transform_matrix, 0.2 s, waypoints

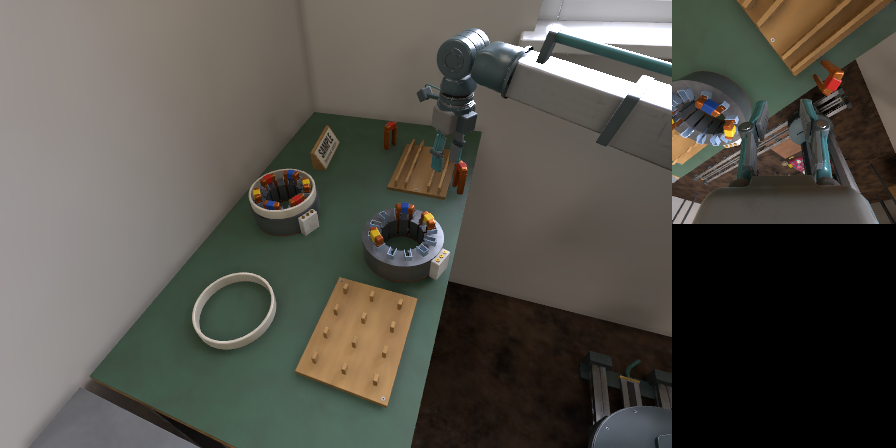R 732 -261 133, 1 0 -100, -60 -80 -1, 40. Base. Camera 664 434 620, 33 -63 -70, -92 -38 -9
matrix: 0.803 -0.596 0.006 0.732 -0.596 -0.803 0.003 -0.261 0.003 -0.006 -1.000 0.133; gripper: 0.040
base: 0.000 0.000 0.000

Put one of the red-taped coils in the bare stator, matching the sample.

matrix: 0.551 -0.834 0.003 0.706 -0.834 -0.551 -0.002 -0.312 0.003 -0.002 -1.000 0.122
